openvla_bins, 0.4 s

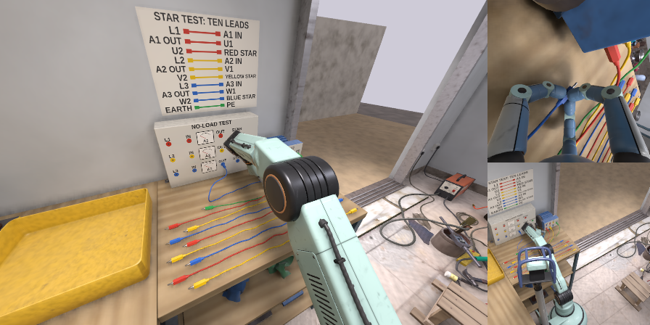R 121 76 741, 59 58 56, 64 9 -76, 6, tips 0 -13 133, 6 3 130, -11 8 133. Base. Head -24 30. Camera 1307, 0 -86 -51

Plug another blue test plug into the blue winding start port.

121 105 112 128 128 128 0 128 128 128 129 128 129 127 127 128 128 128 128 128 128
